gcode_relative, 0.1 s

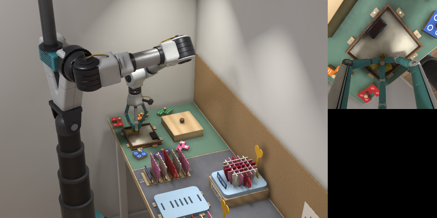R 360 15 43, 0 0 -100, -100 3 0, 8, tips 0 -10 198, 9 5 199, -9 5 199. Base. Camera -688 -1647 1375, 50 69 -53, 81 -59 0

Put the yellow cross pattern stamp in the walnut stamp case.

G91 G1 X1.3 Y-7.2 Z7.7 A0.0 B0.0 C-5.6 S0.0
